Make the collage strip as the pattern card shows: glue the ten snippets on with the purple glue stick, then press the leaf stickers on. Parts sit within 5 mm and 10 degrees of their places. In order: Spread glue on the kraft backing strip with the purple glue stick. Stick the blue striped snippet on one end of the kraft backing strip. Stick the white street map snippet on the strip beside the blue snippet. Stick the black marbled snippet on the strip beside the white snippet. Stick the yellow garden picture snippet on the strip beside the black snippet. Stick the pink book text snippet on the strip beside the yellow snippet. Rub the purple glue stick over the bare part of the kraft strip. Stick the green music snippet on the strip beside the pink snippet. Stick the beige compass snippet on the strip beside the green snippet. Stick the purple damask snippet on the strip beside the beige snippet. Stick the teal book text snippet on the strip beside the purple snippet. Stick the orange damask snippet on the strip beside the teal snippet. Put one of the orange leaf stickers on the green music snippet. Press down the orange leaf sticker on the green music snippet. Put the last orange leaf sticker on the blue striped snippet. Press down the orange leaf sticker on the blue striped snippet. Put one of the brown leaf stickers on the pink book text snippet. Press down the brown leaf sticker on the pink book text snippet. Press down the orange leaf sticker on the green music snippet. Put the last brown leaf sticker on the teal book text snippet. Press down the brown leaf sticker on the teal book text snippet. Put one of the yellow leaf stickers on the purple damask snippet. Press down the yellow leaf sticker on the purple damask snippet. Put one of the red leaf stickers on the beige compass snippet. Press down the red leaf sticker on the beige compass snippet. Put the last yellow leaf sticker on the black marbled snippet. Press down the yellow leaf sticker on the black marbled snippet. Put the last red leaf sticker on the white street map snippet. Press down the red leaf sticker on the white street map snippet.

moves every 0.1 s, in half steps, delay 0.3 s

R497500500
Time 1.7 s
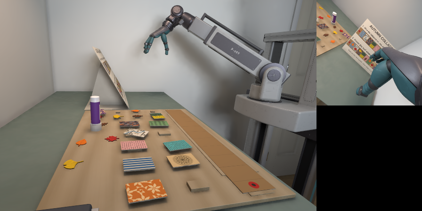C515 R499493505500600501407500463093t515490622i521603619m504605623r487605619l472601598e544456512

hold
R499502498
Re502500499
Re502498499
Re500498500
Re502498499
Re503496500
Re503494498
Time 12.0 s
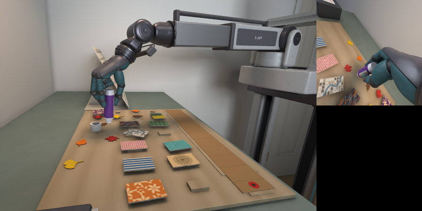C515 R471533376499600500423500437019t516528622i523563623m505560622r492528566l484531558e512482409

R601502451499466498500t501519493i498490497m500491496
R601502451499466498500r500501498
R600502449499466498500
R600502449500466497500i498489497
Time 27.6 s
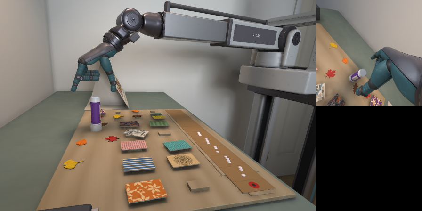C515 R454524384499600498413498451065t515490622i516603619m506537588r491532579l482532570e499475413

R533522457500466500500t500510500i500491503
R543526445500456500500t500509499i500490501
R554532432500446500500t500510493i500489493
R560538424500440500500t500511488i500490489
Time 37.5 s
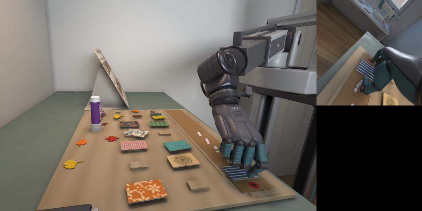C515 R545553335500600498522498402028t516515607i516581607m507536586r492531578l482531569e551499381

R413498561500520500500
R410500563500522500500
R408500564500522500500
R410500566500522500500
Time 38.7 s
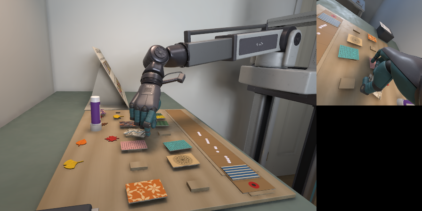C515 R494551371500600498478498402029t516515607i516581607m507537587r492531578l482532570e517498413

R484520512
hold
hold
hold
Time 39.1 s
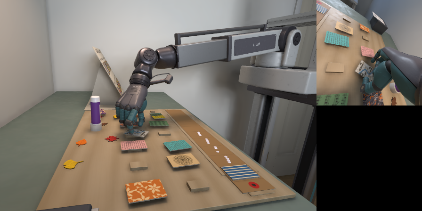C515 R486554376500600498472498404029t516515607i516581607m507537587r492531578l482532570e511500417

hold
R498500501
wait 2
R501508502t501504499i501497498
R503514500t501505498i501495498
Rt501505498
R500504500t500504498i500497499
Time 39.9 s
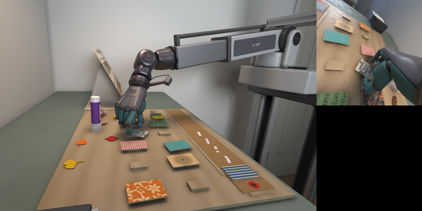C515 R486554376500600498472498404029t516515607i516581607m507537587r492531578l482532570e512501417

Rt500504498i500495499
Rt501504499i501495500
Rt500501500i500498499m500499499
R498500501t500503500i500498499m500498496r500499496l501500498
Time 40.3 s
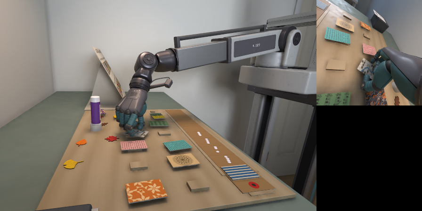C515 R486556376500600498472498404020t517521605i516576605m507537587r492531578l482532570e512502416

Rl501499496
Rt500504499i500496499m500498496r500499496
Rm500498496r500499496l501499496
Rm500498496r500499496
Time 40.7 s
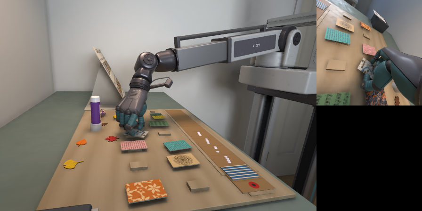C515 R486556376500600498472498404018t517522605i517574605m507535585r492531577l482532569e512502417

R498498501m500499496r500499496l501500497
R502486499500506500500m500499497r500499496
R508474497501512502500
R518476491503522500500m500500497r500500497l500501499
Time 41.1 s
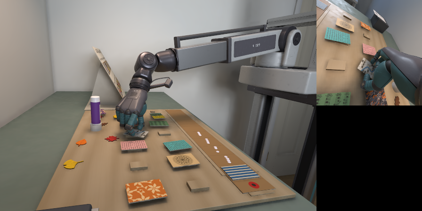C515 R486556376500600498472498404016t517522605i517574605m507533580r492530572l483530564e512502417

R526486488502532499500
R529492485500538500500
R529496485500538500500
R529500485500538500500
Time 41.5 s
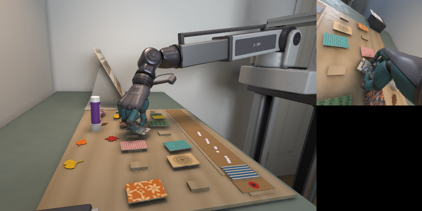C515 R489552375500600499461499408016t517522605i517574605m507533577r492529569l483531561e519498414

R528502487502538499500
R529500485502538499500
R528500484502538499500
R528500484500538500500
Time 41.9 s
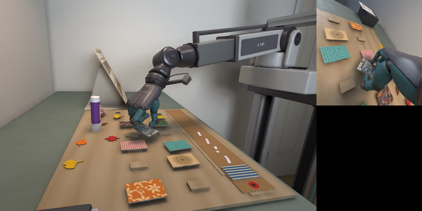C515 R495552372500600499437499422016t517522605i517574605m507533576r492529569l483531561e531498409

R529500485500538500500
R529500485502538499500
R529500485502538499500
R526500485502538499500
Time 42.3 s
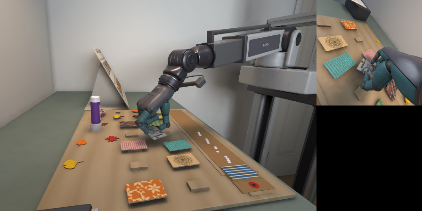C515 R501552369500600500419500442016t517522605i517574605m507533576r492529569l483531561e542497403

R529500485500538500500
R528500484500538500500
R528500487502538499500
R526500485502538499500
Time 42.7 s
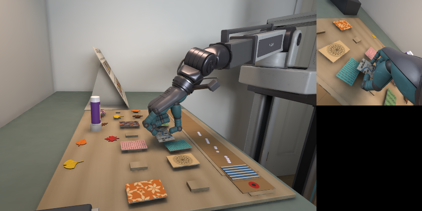C515 R508552365501600500406501466016t517522605i517574605m507533576r492529569l483531561e551497395

R528500487500538500500
R529500485500536500500
R528500487502538499500
R528500484502538499500
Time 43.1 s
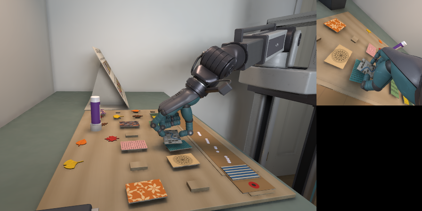C515 R514552362501600500400501493016t517522605i517574605m507533576r492529569l483531561e558497386

R528500484500538497500
R526500485500538497500
R526500485500538497500
R526500485502536499500
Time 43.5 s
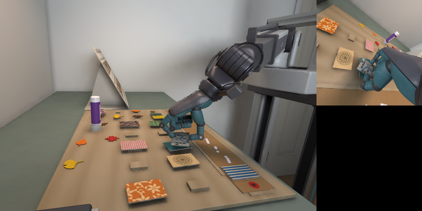C515 R520552359501600500402501520016t517522605i517574605m507533576r492529569l483531561e562497376

R529500485500536500500
R528498487499538498500
R528498484500538497500
R526500485500538497500
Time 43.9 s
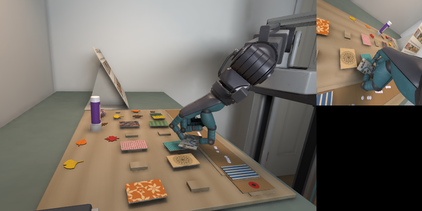C515 R526552356501600500411501546016t517522605i517574605m507533576r492529569l483531561e566497367

R526502485502538499500
R528500487502538499500
R528500484499538498500
R528500487499538498500
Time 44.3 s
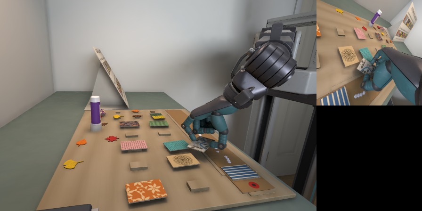C515 R532552353501600498427502569016t517522605i517574605m507533576r492529569l483531561e567497358

R528500487500536497500
R526500485500536497500
R526502485499536498500
R523508487499534498500
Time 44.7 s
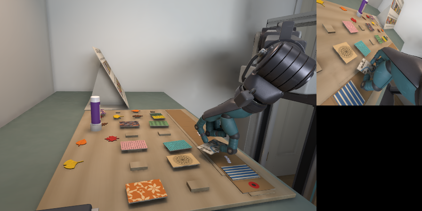C515 R538552350501600498446502584016t517522605i517574605m507533576r492529569l483531561e567497352

R518512491499528498500
R511508494502516499500
hold
R498500501
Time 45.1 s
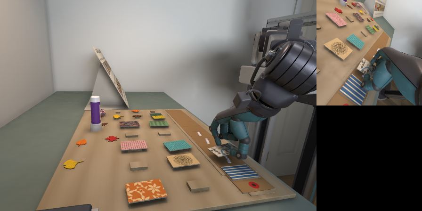C515 R544553347501600497471503596016t517522605i517574605m507533576r492529569l483531561e566499345

R497500502499500498500
hold
hold
R498508497
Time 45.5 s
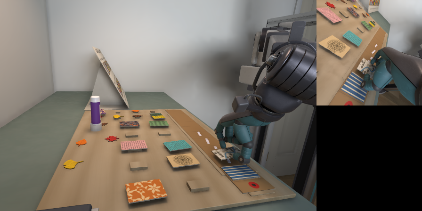C515 R545553346501600498476502597016t517522605i517574605m507533576r492529569l483531561e566499344

R495514494
R495516494
R496512498
hold
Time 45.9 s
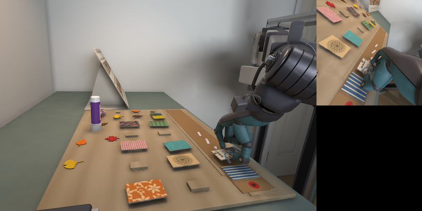C515 R545555346501600497476503597016t517522605i517574605m507533576r492529569l483531561e566500343

hold
hold
Rt499502499i500498500
Rt501500500i500500499r500500501
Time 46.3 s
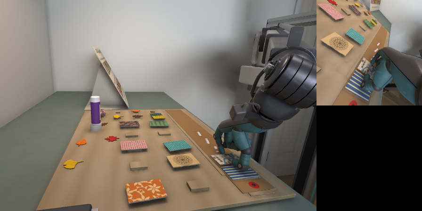C515 R545557345501600497476503597016t517522605i517574605m507533576r492529569l483531561e566502343

Rt500499500i500501500r500500501
Rt500499501r500500499
Rt500498501i500502500m500500501r500500499
Rt499495502i499505501m500501506r500501503l500500502
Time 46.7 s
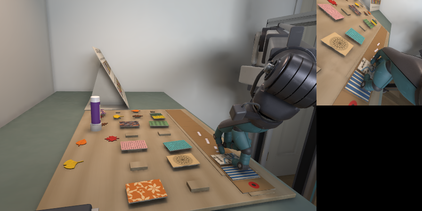C515 R545557345501600497476503597016t517522605i517575605m507533576r492529570l483531561e566502343

Rt499494502i499505502m500502508r499502504
Rm500503508r499502505l500500506
Rt499496501m499502505r499501505l500501507
Rm499502503r500500504l500501506
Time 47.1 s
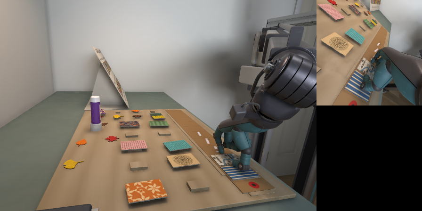C515 R545557345501600497476503597023t516518606i516579606m507534581r492530572l483531563e566502343

R498494501m500501502
R495480504t499497500r500500501l500501502
R482470513t500499500
R462472529t500501500
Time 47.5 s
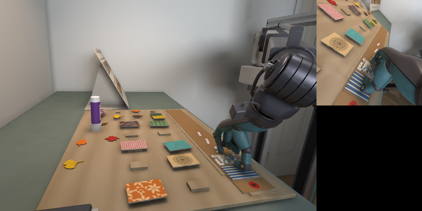C515 R545556345501600497476503597028t516515607i516580607m506536586r491531578l482532569e566501343

R443484544l500500501
R427494553501500502500
R418498560
R414500562503500500500
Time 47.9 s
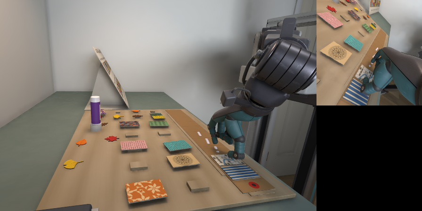C515 R538551350501600497476503597028t515515607i516580607m507536586r491532578l482532570e560497347

R413500564
R413500564
R414500565502500503500
R414500565
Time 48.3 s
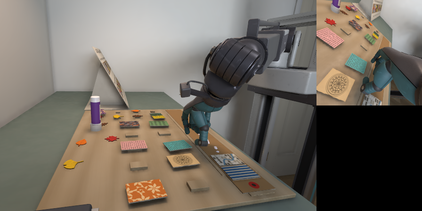C515 R521551362501600498476502597028t515515607i516580607m507536586r491532579l482532570e545497357

R413500564
R413500564503500500500
R416500561
R419500559
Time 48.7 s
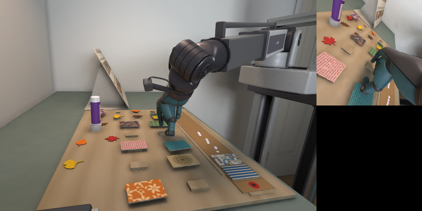C515 R503551376501600499476501597028t515515607i516580607m507536586r491532579l482532570e530497368

R428500554501500502500
R438504547
R452510536501500502500
R470518523
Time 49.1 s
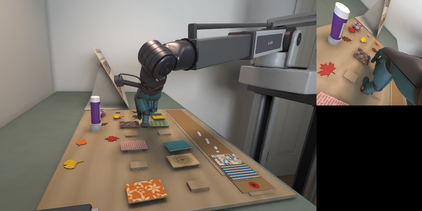C515 R486551387501600501476500597028t515515607i516580607m507536586r491532579l482532570e515498377

R484518512501500502500
R495512504
hold
hold
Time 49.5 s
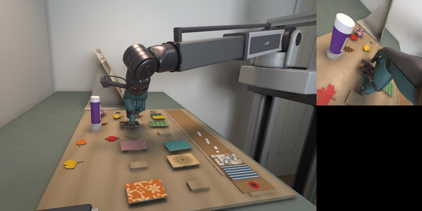C515 R479554392500600501476499597028t515515607i516580607m507536586r491532579l482532570e509500381

hold
hold
R502502506500502500500
R503506510
R502508509500502500500
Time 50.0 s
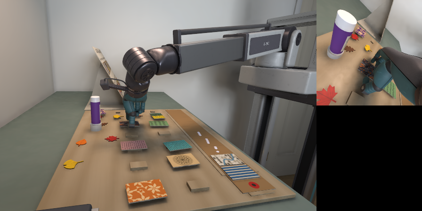C515 R479555392500600502476498597028t515515607i516580607m507536586r491532579l482532570e509501381

R501506504
hold
hold
hold
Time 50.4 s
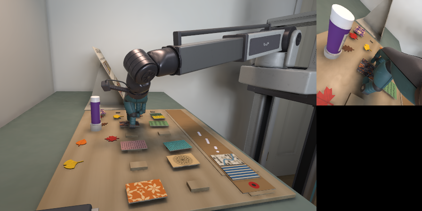C515 R480556394500600502477498597028t515515607i516580607m507536586r491532579l482532570e509503382

Rt501504498i501497498
Rt501505498i501495498
Rt501505498
Rt501504498i500496500
Rt501504498i501495500
Rt501504499i501495500
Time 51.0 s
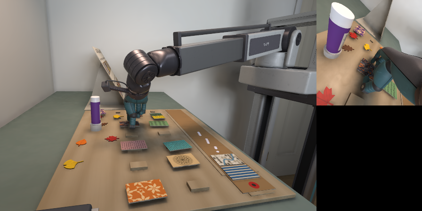C515 R480556394500600502477498597024t516518606i516578605m507536586r491532579l482532570e509503382

Rt500499500i500497500
Rt500502500i500497499m500500499r500499498
Rt500504499i501496498m500498496r500499496l501499497
Ri501496498l501499496
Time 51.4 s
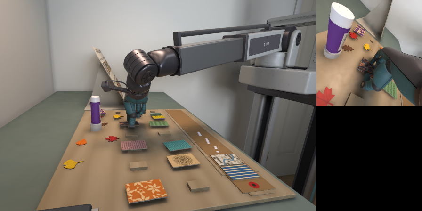C515 R480556394500600502477498597018t517522604i517574606m507536586r491532579l482532570e509503382

Rm500498496r500499496
Rm500498496r500499496l501499496
Rm500498496r500499496
Rm500499496r500499496l501500497
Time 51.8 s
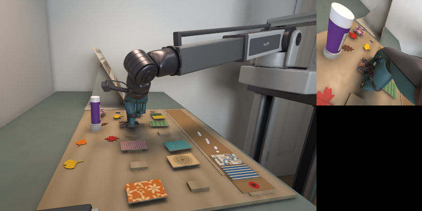C515 R480556394500600502477498597017t517522605i517574605m507534582r491531575l482531566e509503382

Rm500500497r500499496
hold
Rm500500498r500500497l501500499
hold
hold
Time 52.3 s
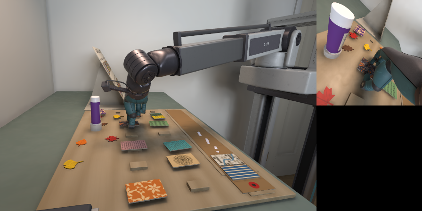C515 R480556394500600502477498597016t517522605i517574605m507533576r492529570l483531561e509503382

R503486498
R511474494
R530474483
R551486471
R571494458497500500500
R581498451
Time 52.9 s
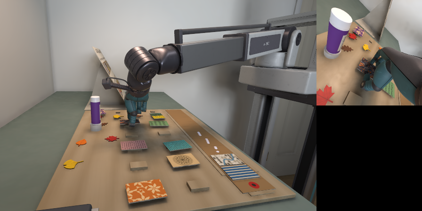C515 R481553393500600502477498597016t517522605i517574605m507533576r492529569l483531561e512499381

R587498449
R589500448499500498500
R590500447498500497500
R590500447
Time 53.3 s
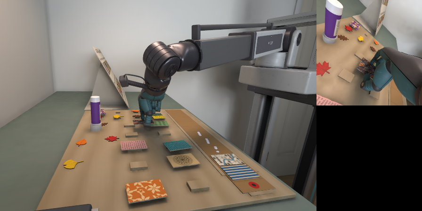C515 R494551385499600501477499597016t517522605i517574605m507533576r492529569l483531561e523498376

R590500447496500498500
R589500448
R584500449
R581500451
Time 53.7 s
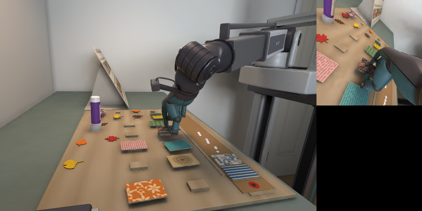C515 R516551372500600500477500597016t517522605i517574605m507533576r492529569l483531561e544498365

R570500457498500497500
R559502465
R542506476
R526512485
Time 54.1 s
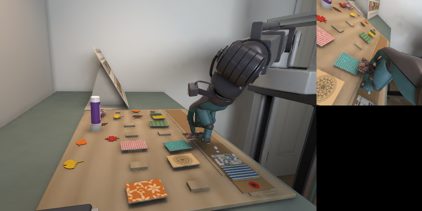C515 R532551363500600498477501597016t517522605i517574605m507533576r492529569l483531561e555497359

R511510492
hold
hold
hold
